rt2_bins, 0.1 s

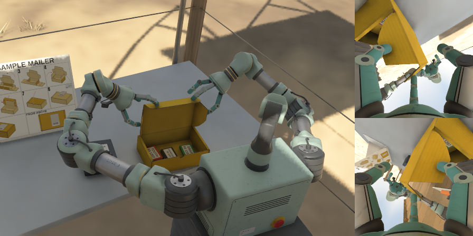R 575 -114 212, 1 77 -63, -100 1 0, 107, tips 0 -62 147, 53 31 147, -53 31 147. L 578 110 212, -1 -78 -63, 100 -1 0, 105, tips 0 62 147, 52 -30 147, -52 -30 147. Base. Camera -704 685 1291, 69 -39 -62, -40 -91 12

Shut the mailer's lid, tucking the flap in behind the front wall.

0 126 129 126 125 129 128 85 128 130 128 128 128 128 130 127 128 126 128 126 130 129 127 79 128 126 128 123 131 128 134 131 128 128 128 128
